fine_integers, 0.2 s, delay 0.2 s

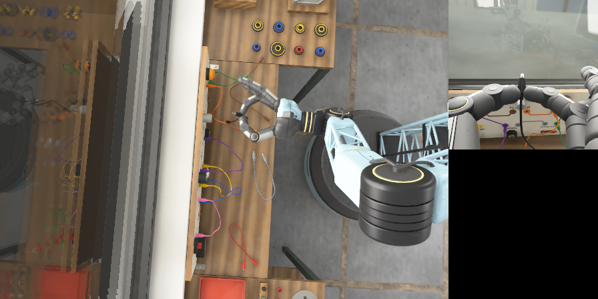R 741 -85 367, 98 -12 -14, -12 -99 0, 3, tips 0 -16 159, 30 94 177, 0 10 162, -30 102 174. Base. Camera 793 118 1467, 0 -9 -100, -100 -3 1
74128,-8460,36697,23125,-1395,20092,344,0,-1634,15885,3034,9398,17670,0,1040,16210,-3034,10199,17397,0,0,0

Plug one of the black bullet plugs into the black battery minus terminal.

74645,-8182,39116,22925,-1126,20626,0,0,-637,15287,3034,9308,17677,0,-763,15113,-3034,10643,17088,-3,0,-1
